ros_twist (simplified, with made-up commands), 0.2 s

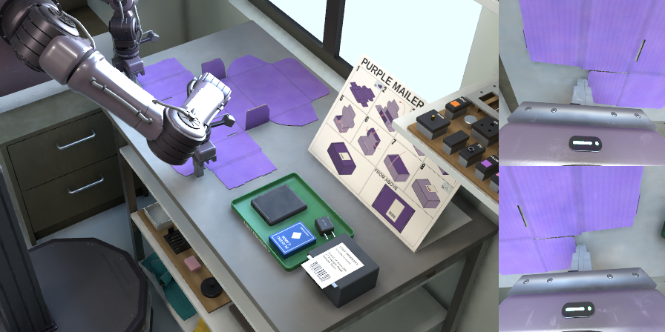R 391 -199 12, 0 1 -100, -3 -100 -1, 0. L 398 212 12, 0 -2 -100, -1 -100 2, 0. Base. Camera -205 -1352 1282, 39 60 -69, 84 -54 1

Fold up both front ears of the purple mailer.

right_twist: {linear: {x: 0.002, y: 0.003, z: 0.017}, angular: {x: 0.00, y: 0.00, z: 0.00}}
right_gripper: {position: 0.000}
left_twist: {linear: {x: 0.000, y: -0.001, z: 0.017}, angular: {x: 0.00, y: 0.01, z: -0.03}}
left_gripper: {position: 0.000}
cmd_vel: {linear: {x: 0.000, y: 0.000}, angular: {z: 0.00}}
